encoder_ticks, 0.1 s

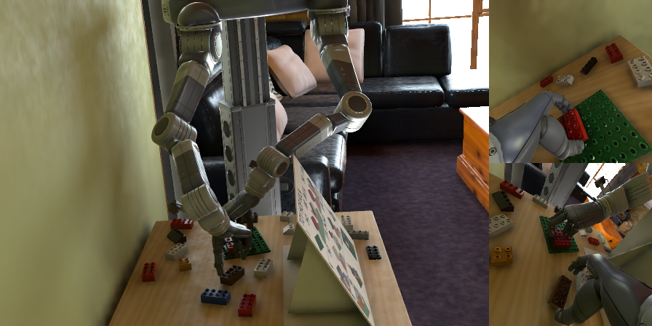R joints 38 52 -59 31 71 -98 -137, 465 -317 47, 0 0 -100, -56 83 0, 76, tips 15 1 124, 24 92 125, 7 92 126, -10 40 66, -22 39 60. L joints -20 45 -79 54 69 -40 -36, 308 -239 32, -1 0 -100, 16 99 0, 57, tips 15 -11 124, 24 -83 126, 6 -83 125, -10 -42 56, -22 -42 51. Torso joints 650. Base. Camera 1775 -781 777, -88 35 -32, 39 92 -8
2478,2641,1379,2399,2858,931,488,76,15,1,124,24,92,125,7,92,126,-10,40,66,-22,39,60,1822,2563,1154,2661,2835,1595,1640,57,15,-11,124,24,-83,126,6,-83,125,-10,-42,56,-22,-42,51,650,0,0,2048

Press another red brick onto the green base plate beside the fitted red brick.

2474,2644,1380,2389,2860,932,483,76,15,1,124,24,93,125,7,92,126,-10,41,65,-22,39,60,1805,2557,1162,2630,2850,1607,1615,43,18,-46,116,22,-64,122,5,-65,121,-10,-42,57,-22,-42,51,649,0,0,2048
